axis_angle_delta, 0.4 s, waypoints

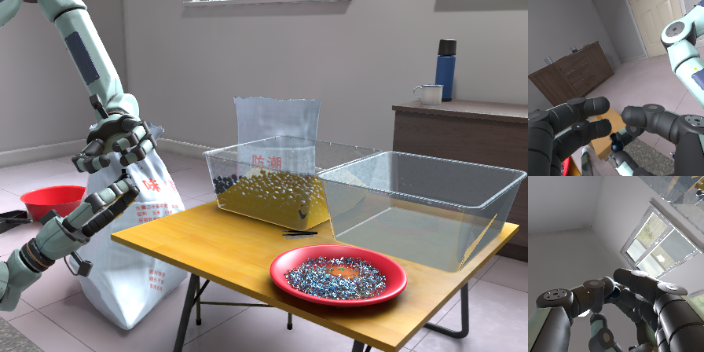R 534 283 172, 68 44 59, -28 90 -34, 1, tips 0 -13 176, 15 6 177, -15 15 178. L 525 269 231, 47 -87 -17, -84 -38 -38, 13, tips 0 19 159, 15 -17 160, -15 -17 160. Camera 1025 -542 442, -25 93 -25, 96 26 1

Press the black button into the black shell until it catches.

right position: 0.0 0.0 0.0; gripper: 0.0; thumb: 0.0 0.3 -0.1; index: 0.0 0.1 0.0; middle: 0.0 -0.6 -0.2
left position: -0.9 -0.8 0.1; rotation: -0.53 0.85 -0.05 12.2; gripper: 1.3; thumb: 0.0 0.0 0.0; index: 0.0 0.1 0.0; middle: 0.0 0.0 0.0
